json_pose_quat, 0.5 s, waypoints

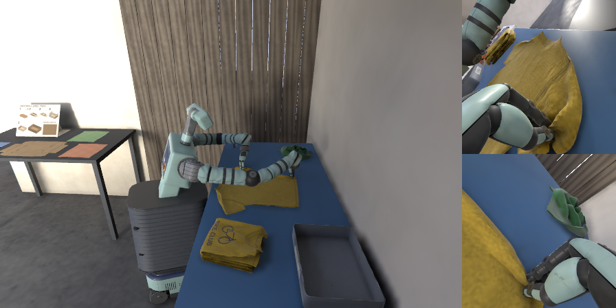R 751 -150 14, 6 0 -100, 46 89 2, 0, tips 12 29 105, 18 41 105, 4 40 106. L 481 38 16, -2 -4 -100, 38 93 -5, 0, tips 13 -31 105, 18 -42 105, 3 -38 105. Base. Camera 45 -1466 848, 21 88 -42, 97 -24 -2
{"right": {"position": [0.751, -0.150, 0.014], "rotation": [0.030, 0.239, 0.971, 0.005], "gripper": 0.000, "thumb": [0.012, 0.029, 0.105], "index": [0.018, 0.041, 0.105], "middle": [0.004, 0.040, 0.106]}, "left": {"position": [0.481, 0.038, 0.016], "rotation": [0.004, -0.191, -0.981, 0.022], "gripper": 0.000, "thumb": [0.013, -0.031, 0.105], "index": [0.018, -0.042, 0.105], "middle": [0.003, -0.038, 0.105]}, "base": [0.000, 0.000, 0.000]}

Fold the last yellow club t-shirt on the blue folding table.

{"right": {"position": [0.747, -0.161, 0.025], "rotation": [0.034, 0.239, 0.970, 0.032], "thumb": [0.018, 0.066, 0.083], "index": [0.014, 0.016, 0.090], "middle": [0.005, 0.026, 0.097]}, "left": {"position": [0.469, 0.008, 0.051], "rotation": [-0.008, -0.192, -0.981, 0.036], "thumb": [0.018, -0.067, 0.083], "index": [0.015, -0.019, 0.091], "middle": [0.005, -0.026, 0.097]}, "base": [0.000, 0.000, 0.001]}
